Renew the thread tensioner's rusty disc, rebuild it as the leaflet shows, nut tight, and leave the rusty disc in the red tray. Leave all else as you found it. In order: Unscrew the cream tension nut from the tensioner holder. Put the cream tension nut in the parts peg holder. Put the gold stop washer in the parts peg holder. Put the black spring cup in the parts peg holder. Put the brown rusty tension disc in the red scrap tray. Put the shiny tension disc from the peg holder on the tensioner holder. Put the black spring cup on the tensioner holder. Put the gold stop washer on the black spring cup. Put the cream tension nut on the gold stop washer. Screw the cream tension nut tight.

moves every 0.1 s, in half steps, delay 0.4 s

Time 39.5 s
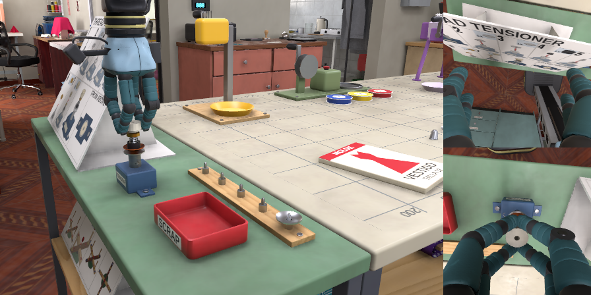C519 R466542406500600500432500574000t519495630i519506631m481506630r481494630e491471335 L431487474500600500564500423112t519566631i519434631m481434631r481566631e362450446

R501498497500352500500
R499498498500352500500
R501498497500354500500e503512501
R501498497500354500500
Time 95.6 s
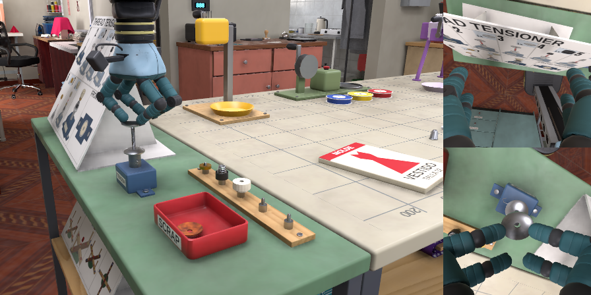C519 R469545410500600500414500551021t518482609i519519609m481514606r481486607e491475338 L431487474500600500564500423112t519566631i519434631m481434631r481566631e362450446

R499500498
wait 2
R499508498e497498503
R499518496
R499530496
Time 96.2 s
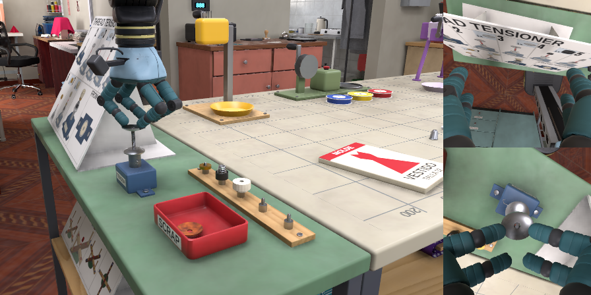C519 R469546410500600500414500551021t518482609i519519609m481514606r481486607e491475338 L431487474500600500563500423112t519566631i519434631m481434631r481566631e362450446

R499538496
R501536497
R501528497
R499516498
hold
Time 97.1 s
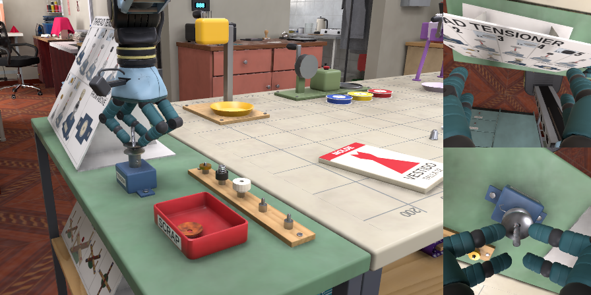C519 R469554410500600500414500551021t518481609i519519609m481514606r481486606e491478339 L431487474500600500563500423112t519566631i519434631m481434631r481566631e362450446

hold
Rt500502500i500496498
Rt500501500i500499499
Rt500499500i500501500m500501500r500499500
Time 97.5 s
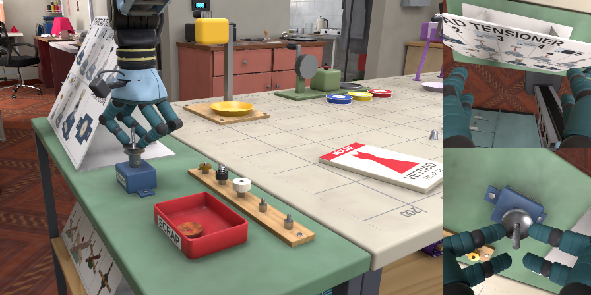C519 R469554410500600500414500551021t518481609i519519609m481514606r481486607e491478339 L431487474500600500563500423112t519566631i519434631m481434631r481566631e362450446

Rt500496499i500504500m500504500r500496500
Rt500494500i500506500m500507500r500493500
Rm500508501r500492501
Ri500503500m500507502r500493502
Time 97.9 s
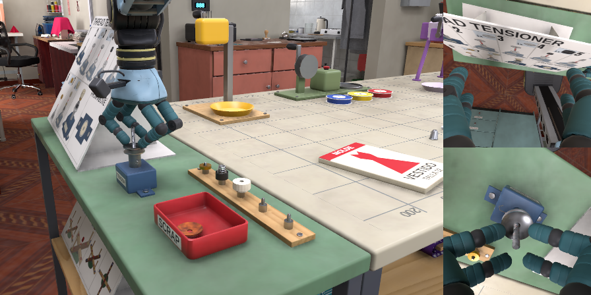C519 R469554410500600500414500551021t518481609i519519609m481514606r481486606e491478339 L431487474500600500564500423112t519566631i519434631m481434631r481566631e362450446

hold
R501496496m500503502r500497502
R501486496
R501472497
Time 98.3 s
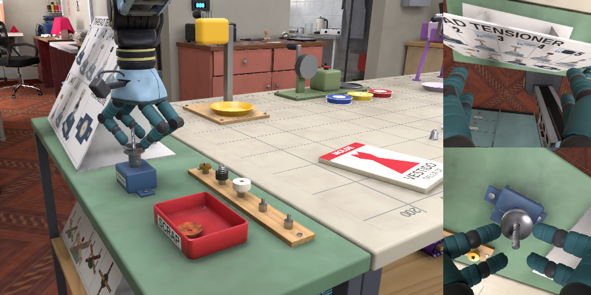C519 R469554410500600500414500551031t518476609i519524609m481519607r481481607e491478339 L431487474500600500564500423112t519566631i519434631m481434631r481566631e362450446

R499452498
R501438497
R508434498e497468490
R523442495
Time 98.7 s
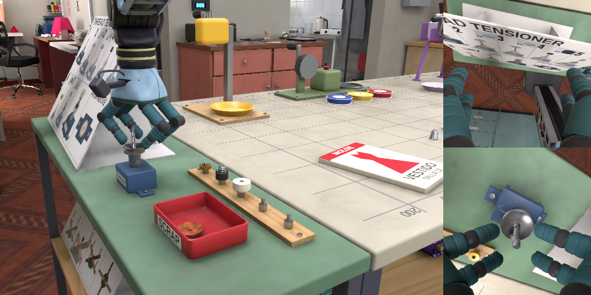C519 R469554410500600500414500551033t518475609i519525609m481524609r481476609e491478339 L431487474500600500563500423112t519566631i519434631m481434631r481566631e362450446

R552460492
R583484490
R610510488
R624532486
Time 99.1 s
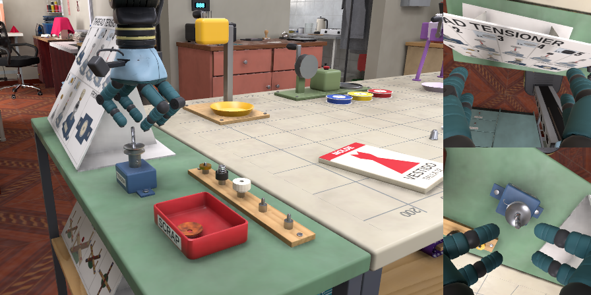C519 R469545410500600500414500551033t518475609i519525609m481524609r481476609e491475338 L431487474500600500563500423112t519566631i519434631m481434631r481566631e362450446

R624556486
R613574487e513544494
R593588487
R570590488
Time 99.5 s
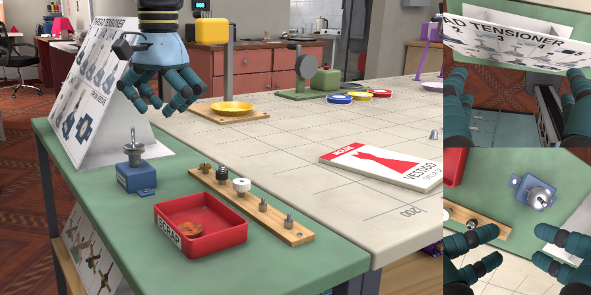C519 R478541409500600500414500551033t518475609i519525609m481524609r481476609e493474334 L431487474500600500563500423112t519566631i519434631m481434631r481566631e362450446

R542586493
R520574496
R505554496
R499532498
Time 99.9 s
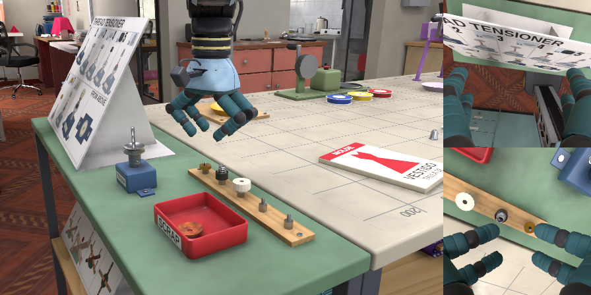C519 R499552407499600500414499551033t518475609i519525609m481524609r481476609e495481332 L431487474500600500563500423112t519566631i519434631m481434631r481566631e362450446

hold
R499506498
hold
hold
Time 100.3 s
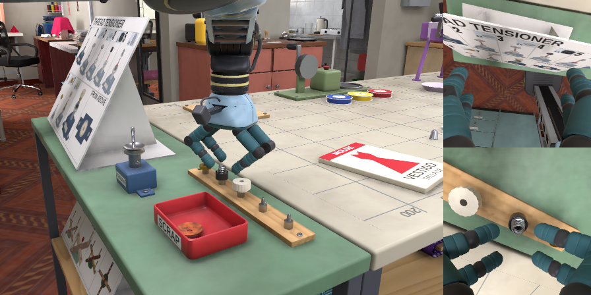C519 R505564407500600500414500551033t518475609i519525609m481524609r481476609e496488333 L431487474500600500563500423112t519566631i519434631m481434631r481566631e362450446

hold
Rt500501500i500499500m500499500r500501500
Rt500505500i500495500m500495500r500505500
hold
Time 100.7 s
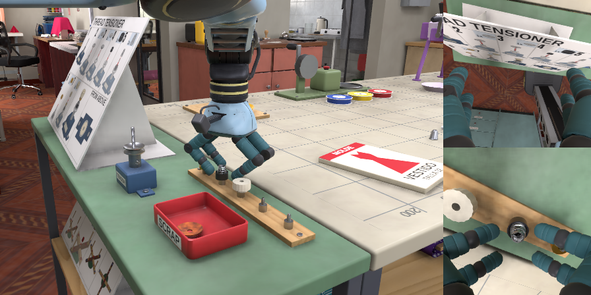C519 R505566407500600500414500551033t518475609i519525609m481524609r481476609e496489333 L431487474500600500563500423112t519566631i519434631m481434631r481566631e362450446

Rt500505500i500495500m500495500r500505500
Rt500505500i500495500m500495500r500505500
Rt500505500i500495500m500495500r500505500
Rt500505500i500495500m500495500r500505500
Rt500499500i500501500m500495500r500505500
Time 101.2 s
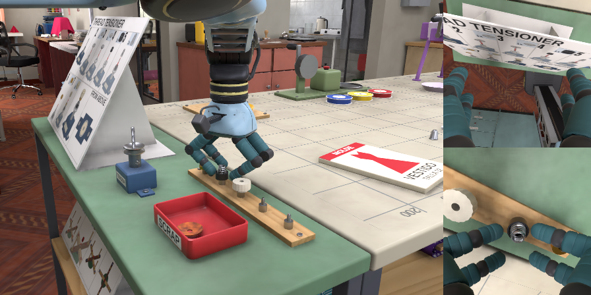C519 R505566407500600500414500551026t518479609i519521609m481521609r481479609e496489333 L431487474500600500563500423112t519566631i519434631m481434631r481566631e362450446

Rt500499500i500501500m500495500r500505500
Rm500495500r500505500
Rm500495500r500505500
Rm500495500r500505500
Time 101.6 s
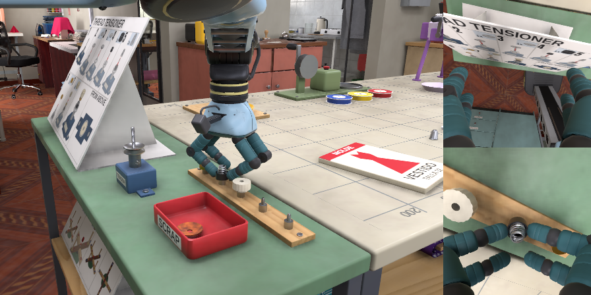C519 R505566407500600500414500551017t518484609i519517609m481515609r481485609e496489333 L431487474500600500563500423112t519566631i519434631m481434631r481566631e362450446

Rm500495500r500505500
Rt500501499i500498499m500499499r500501499
Rt500503498i500495497m500498497r500502497
Rm500498497r500502497
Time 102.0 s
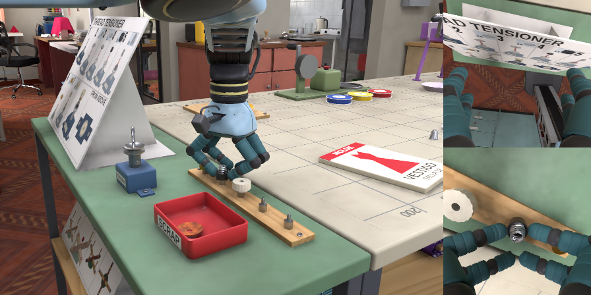C519 R505566407500600500414500551019t518483609i519518610m481509609r481491609e496489333 L431487474500600500563500423112t519566631i519434631m481434631r481566631e362450446

Rt500503499m500497498r500503498
R499494496t500503499
R499486496
R497470499
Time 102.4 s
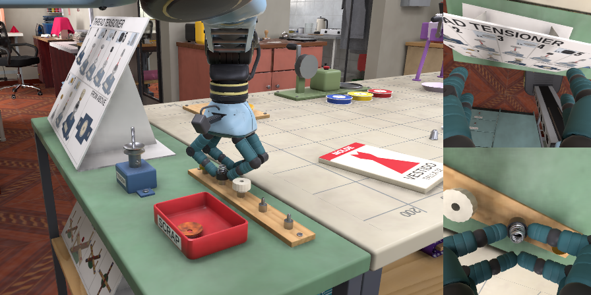C519 R505566407500600500414500551017t518484609i519517609m481507608r481493608e496489333 L431487474500600500563500423112t519566631i519434631m481434631r481566631e362450446

R497450499
R487432500500494500500e498464501
R468422500500488500500
R442416504500482500500
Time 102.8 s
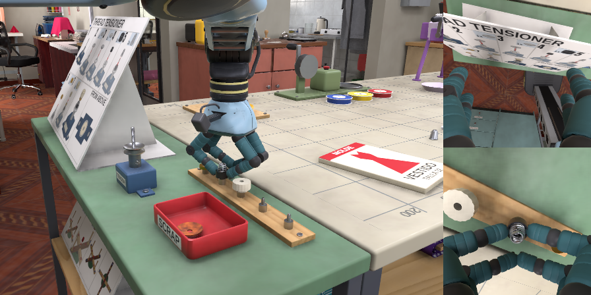C519 R505565407500600500414500551016t518484609i519517608m481506608r481494608e496489333 L431487474500600500563500423112t519566631i519434631m481434631r481566631e362450446

R416414506500478500500
R394422509498478501500
R377436510498476501500e479460519
R373456509498476501500e476470529
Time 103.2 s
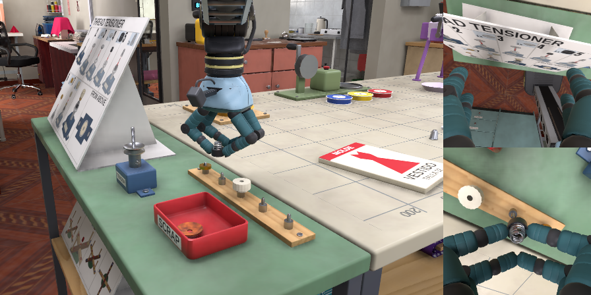C519 R502555407501600500412500548016t518484609i519517608m481506608r481494608e496484332 L431487474500600500563500423112t519566631i519434631m481434631r481566631e362450446

R375472510498476501500e472476532
R395494506499480503500
R425516503501484502500
R456526501501490502500
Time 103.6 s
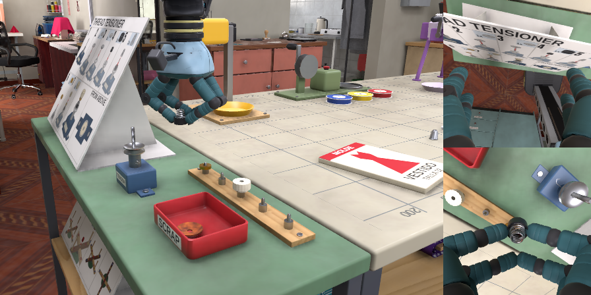C519 R488544409501600500408501538016t518484609i519517608m481506608r481494608e494476333 L431487474500600500564500423112t519566631i519434631m481434631r481566631e362450446

R479524498
R491516499
hold
hold
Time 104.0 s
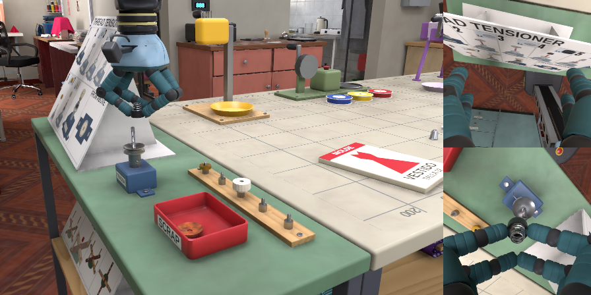C519 R469542410501600500403501526016t518484609i519517608m481506608r481494608e490474338 L431487474500600500564500423112t519566631i519434631m481434631r481566631e362450446

hold
hold
hold
R501498496
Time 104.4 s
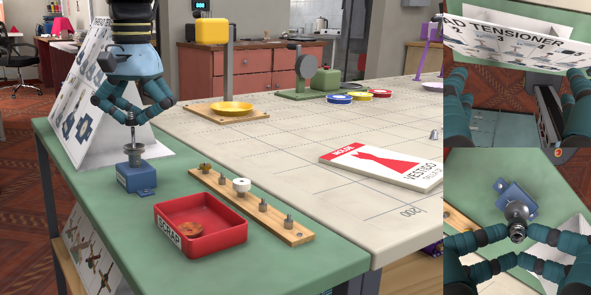C519 R467545411500600500403500525016t518484609i519517608m481506608r481494608e490475339 L431487474500600500563500423112t519566631i519434631m481434631r481566631e362450446

hold
R501498496
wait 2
R501504496
R501508496
R501512496
R501510497
R499508498
hold
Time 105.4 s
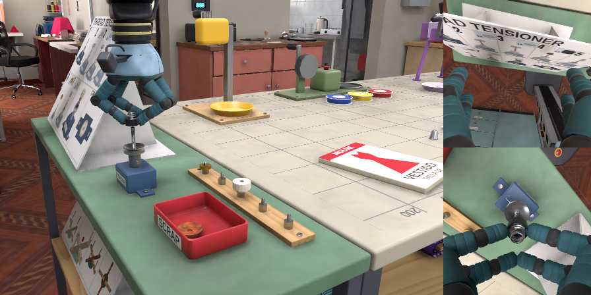C519 R467545410500600500403500525016t518484609i519517608m481506608r481494608e490475339 L431487474500600500563500423112t519566631i519434631m481434631r481566631e362450446

hold
hold
R501506496
R501514496
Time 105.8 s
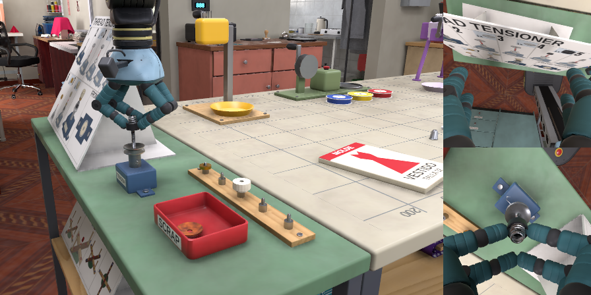C519 R468547410500600500403500525016t518484609i519517608m481506608r481494608e490476339 L431487474500600500563500423112t519566631i519434631m481434631r481566631e362450446

R501524496
R499532498
R499530498
R499524498
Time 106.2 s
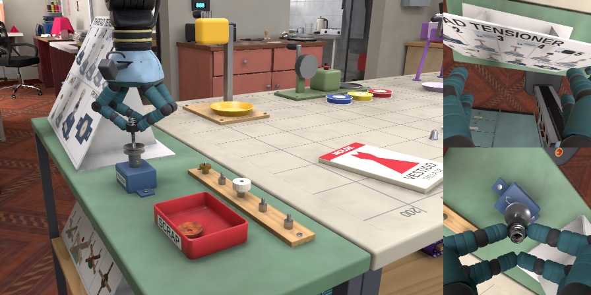C519 R468548410500600500403500525016t518484609i519517608m481506608r481494608e490476339 L431487474500600500563500423112t519566631i519434631m481434631r481566631e362450446

hold
hold
hold
hold
